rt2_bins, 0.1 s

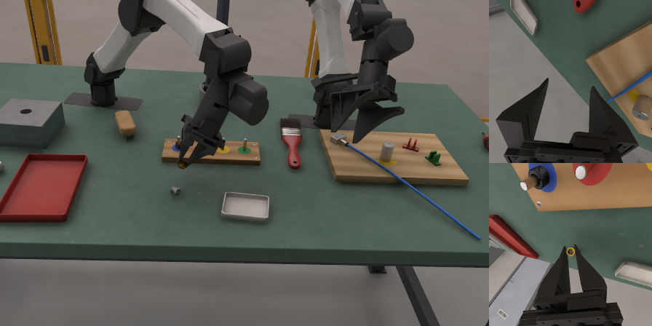R 368 -24 44, 34 -38 -86, -6 90 -42, 15. L 301 306 110, 69 -10 -72, -44 73 -52, 75. Camera 1151 122 576, -83 -2 -56, -7 99 7

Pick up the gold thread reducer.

0 124 128 127 138 118 101 238 128 128 128 128 128 128 0
